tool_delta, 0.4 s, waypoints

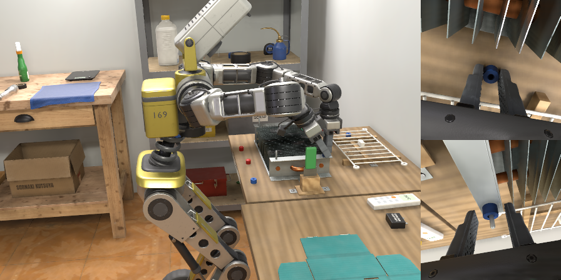R 341 568 1340, 51 86 3, -6 0 100, 36. L 401 642 1539, 0 100 0, -6 0 100, 21. Base. Camera 654, -2 36 93, 100 5 0

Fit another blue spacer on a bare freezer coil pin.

R497500494500501501501 L501500493500500500479 B500500500
